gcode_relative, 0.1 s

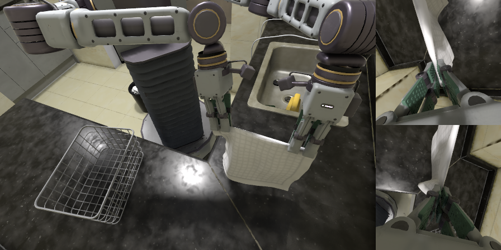R 678 49 1015, 40 -7 -92, 61 -72 32, 3. L 813 179 1018, 24 -25 -94, -67 66 -35, 7. Camera 950 -80 1408, -61 10 -78, 34 93 -14

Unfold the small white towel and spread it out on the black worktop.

T1 G91 G1 X2.9 Y-2.5 Z-0.6 A-0.5 B-0.2 C-0.5 S0.0
T2 G91 G1 X3.4 Y-2.9 Z-0.8 A0.0 B0.0 C0.0 S0.0
